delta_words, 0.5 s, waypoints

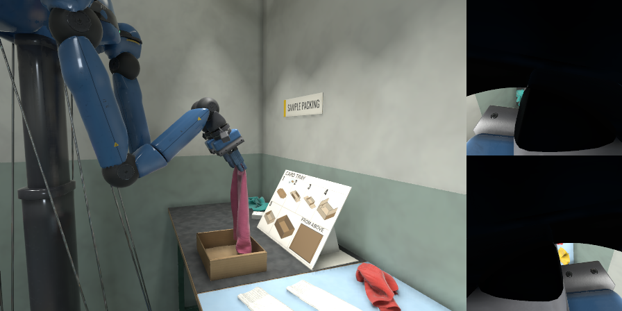R 27 130 937, 49 86 15, 82 -51 25, 3. L -2 131 1030, 49 86 15, -82 52 -26, 3. Base. Camera 462, 0 10 100, 100 1 0

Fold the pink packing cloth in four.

R right 9 up 55 away 3 tipaway 5 tipright 16 open 1 L right 9 up 56 away 3 tipaway 5 tipright 15 open 1 B500500500
